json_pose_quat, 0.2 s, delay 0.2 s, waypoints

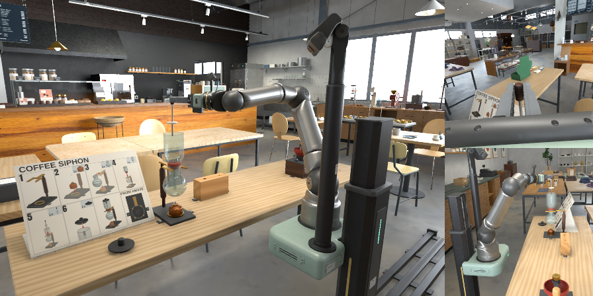R 429 413 476, 79 62 1, 62 -79 0, 13. Base. Camera -537 963 525, 76 -62 -21, -63 -78 1
{"arm": {"position": [0.429, 0.413, 0.476], "rotation": [0.232, -0.665, -0.228, -0.673], "gripper": 0.013}, "base": [0.000, 0.000, 0.000]}

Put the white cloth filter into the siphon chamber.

{"arm": {"position": [0.429, 0.412, 0.435], "rotation": [0.228, -0.670, -0.232, -0.668], "gripper": 0.011}}
